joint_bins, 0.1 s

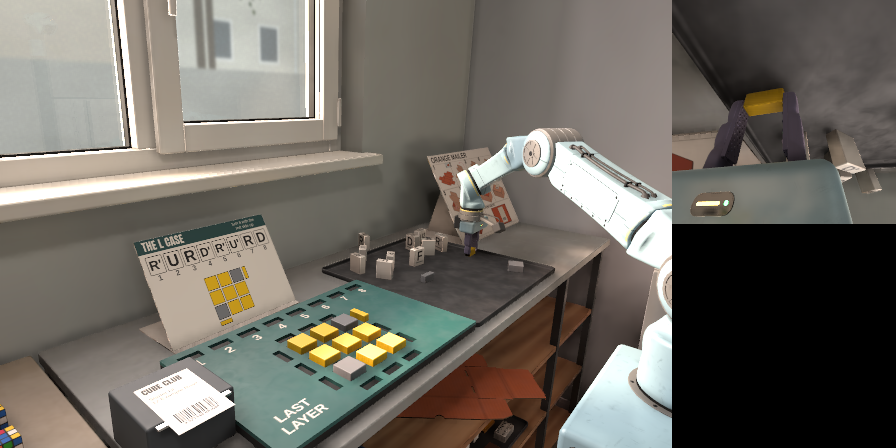R joints 34 64 -1 54 -20 73 -58, 628 -384 27, 0 -1 -100, -6 100 -1, 37. Torso joints 428. Camera 40 817 445, 65 -71 -26, -73 -68 1

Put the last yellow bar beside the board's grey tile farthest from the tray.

128 126 128 128 127 131 127 0 128
